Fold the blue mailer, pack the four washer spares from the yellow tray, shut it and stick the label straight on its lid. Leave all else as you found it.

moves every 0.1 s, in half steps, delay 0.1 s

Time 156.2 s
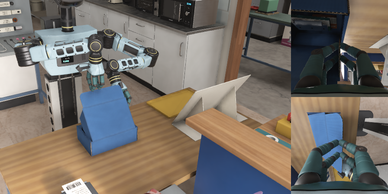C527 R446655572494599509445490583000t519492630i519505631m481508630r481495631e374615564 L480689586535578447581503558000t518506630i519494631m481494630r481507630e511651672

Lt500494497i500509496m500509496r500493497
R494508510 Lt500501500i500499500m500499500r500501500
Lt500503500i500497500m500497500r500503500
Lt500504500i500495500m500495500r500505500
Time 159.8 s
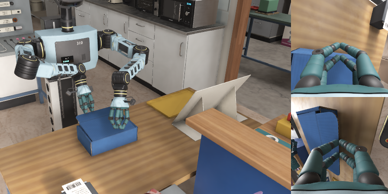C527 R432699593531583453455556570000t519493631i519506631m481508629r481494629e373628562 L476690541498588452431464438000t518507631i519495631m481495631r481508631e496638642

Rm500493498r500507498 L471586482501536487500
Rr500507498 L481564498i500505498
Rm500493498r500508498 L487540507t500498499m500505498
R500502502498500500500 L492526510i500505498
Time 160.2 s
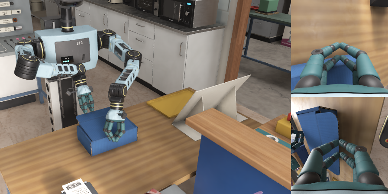C527 R432699593531583453455556570000t518493630i519505631m481507630r481495630e373628562 L470703536493589454414471457000t518507631i519494631m481495631r481508631e487644636

R499512502491500496500i500491496m500492497r500508497 L494516510
R499526502484500492500t500506498r500508497
R499536502478500487500r500508497 Lm500504498
R499540502475500483500
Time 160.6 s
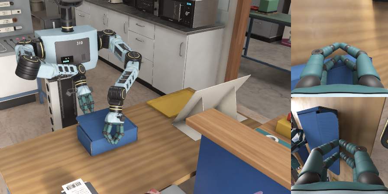C527 R432701593532581450456559568000t518493630i519505631m481507630r481495630e375629562 L470706537493588454414472458000t518507631i519494631m481495631r481508631e488645636

R500540502475500483500m500491497r500509497
R502540500475500483500 Li500504498
R505540495476500485500t500503499i500494497m500495498r500505498
R508540490478500485500i500495498 Lr500497498
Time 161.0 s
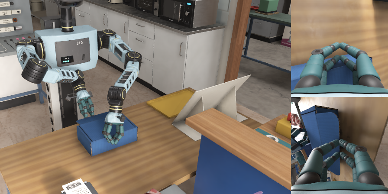C527 R432707593539571440462571559000t518494631i519505631m481507631r481495631e381634565 L469706537493588454414472458000t518507631i519494631m481495631r481508631e488645636

R511538485481500488500t500502499
R512532481486500491500m500495498r500505498
R510522483490500494500
Rm500495498r500504498
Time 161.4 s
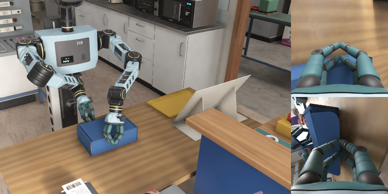C527 R434712591543561433467579551000t518493631i519506631m481508631r481495631e385639568 L470706537493588454414472458000t518507631i519494631m481495631r481508630e488645636

R504494493m500495498e505488503
R503478495498502499500m500495498e502482500
R503466495t500506497i500489494m500489495r500508496
R504460493496500499500t500505498i500490495m500491496r500508497
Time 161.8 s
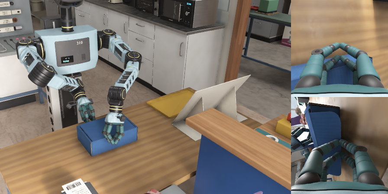C527 R435712590544559432468581549000t518493631i519506632m481508631r481496630e386639568 L470706537493588454414472458000t518507631i519494631m481495631r481508630e487645636

R506458490496500499500t500505498i500489495m500489495r500509496 Lt500499499
R506458490495500497500t500506498i500487495m500488495r500510496 Lm500503498
R507458488t500507497i500486493m500487494r500512494e500460498
R507458488t500508497i500484493m500485494r500513494e505446503 Lt500498499
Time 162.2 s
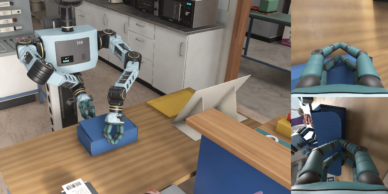C527 R435706589545557431469582548000t518495630i519507631m481508631r481496630e385635568 L470706537493588454414472458000t518507631i519494631m481495631r481508630e487645636

R509460486496500499500t500505498i500488495m500489495r500510496
R510460483496500499500t500501500i500494498m500495498r500504499
R512460481i500494497r500503498 Lr500497499
R512462481497500497500t500501499i500494497r500503498
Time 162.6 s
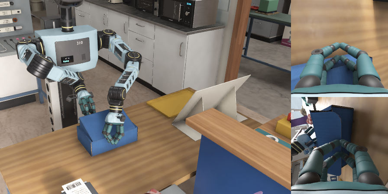C527 R436700588545556430469583547000t518495630i519507632m481508631r481496631e386628568 L470706537493588454414472458000t518507630i519494631m481495630r481508630e487645636

R509472486t500501499m500495498
hold
hold
hold
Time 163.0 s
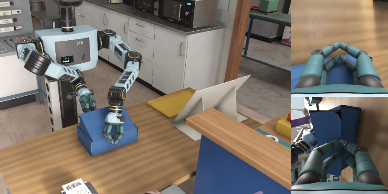C527 R437696586546555430470584546000t518494630i519507631m481508631r481496630e384625567 L470706537493588454414472458000t518507630i519494631m481495630r481508630e487645636

Rr500503499
hold
R501498496m500496498
R502496493t500499499i500498498m500499498r500499499
R504494489500498502500t500494500i500505499m500505499r500492500 Lr500498499
R505490486t500491501i500509500m500508500r500488501
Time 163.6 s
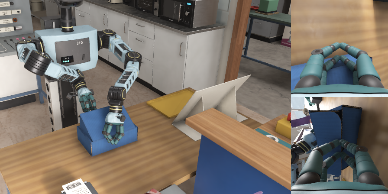C527 R438696585546554430471584546000t518493630i519507631m481509631r481495630e383624567 L470706537493588454414472458000t518507630i519494631m481495630r481508630e488645636

R505490486t500492501i500509501m500508501r500489501
R505490488t500495501i500508501m500507501
R506490490t500495500i500509501m500508501r500494500
R506490490
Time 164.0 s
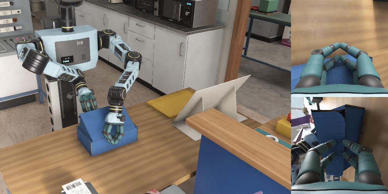C527 R439694584546555431469583546015t519484631i519516631m481516631r481484631e382623566 L470706537493588454414472458000t518507630i519494631m481495630r481508630e488645636

R506490490502500501500t500495500i500508500m500507500r500495500
R504490491t500497500
R504490491t500496500i500507499m500505499r500495500
R504490491i500505500r500497500
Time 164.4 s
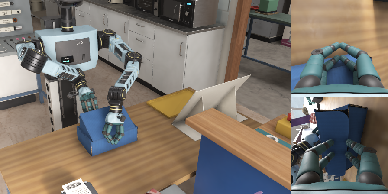C527 R439693582546556431469583547029t519479631i519524631m481524631r481479631e380621565 L470706537493588454414472458000t518507630i519494631m481495630r481508630e488645636

R506490490t500495500i500506500m500504500r500496500
R506490490r500497500
R506490490500502500500t500495500i500506500m500504500r500495500 Li500503498
R506488490
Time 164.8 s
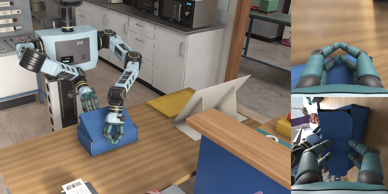C527 R440692581546557431469582547040t519474631i519530631m481530631r481474631e379620565 L470706537493588454414472458000t518507630i519494631m481495630r481508630e488645636

R506488490t500495500i500505500m500503500r500495500
R506488490502500501500r500496500
R504490491t500495500i500504500m500502500r500495500
R504490491r500496500
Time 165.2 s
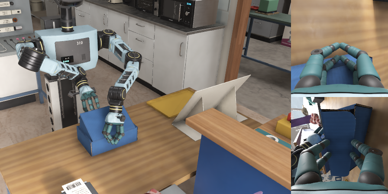C527 R441690580545557432469582548051t519469631i519536631m481537631r481470631e378619565 L470706537493588454414472458000t518507630i519494630m481495630r481508630e488645636

R505490488t500495500i500504500m500501500r500494500e494486499
R505488488
R506488490500500500500t500495500i500504500m500502500r500494500
R506490490i500502501
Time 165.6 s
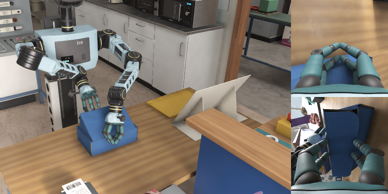C527 R442689578545558432468581549062t519464631i519541631m481540631r481464631e377618564 L470706537493588454414472458000t518507630i519494630m481495630r481508630e488645636

R506490490502500501500i500500501m500499500 Lm500503499
R509496486505500503500
R510502483508500506500i500496500m500496500
R512506481512500507500m500495501
